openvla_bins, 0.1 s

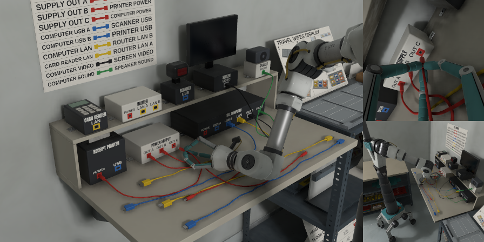R 21 107 1517, -68 -8 73, 16 95 26, 2, tips 0 -9 199, 6 3 200, -6 3 200. Base. Camera 1621, -1 -91 -42

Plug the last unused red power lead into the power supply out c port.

127 127 130 128 128 128 0 128 128 128 128 128 128 128 128 128 128 128 128
